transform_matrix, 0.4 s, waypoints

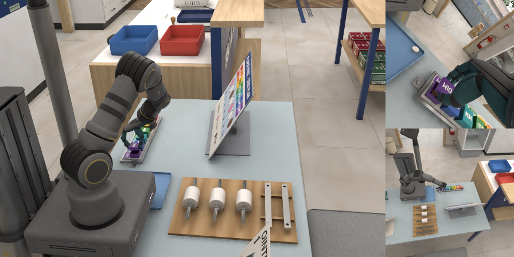R 46 390 902, 0 0 -100, -100 0 0, 28, tips 13 19 104, 18 60 105, 3 60 105. Base. Camera 476 -760 1682, -16 84 -51, 99 15 -5
matrix: 0.001 -1.000 -0.004 0.046 -1.000 -0.001 -0.001 0.390 0.001 0.004 -1.000 0.902; gripper: 0.028; thumb: 0.013 0.019 0.104; index: 0.018 0.060 0.105; middle: 0.003 0.060 0.105
base: 0.000 0.000 0.000

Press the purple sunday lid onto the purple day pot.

matrix: -0.008 -1.000 -0.004 0.045 -1.000 0.008 -0.002 0.389 0.002 0.004 -1.000 0.891; gripper: 0.013; thumb: 0.016 0.048 0.094; index: 0.017 0.040 0.099; middle: 0.004 0.050 0.102
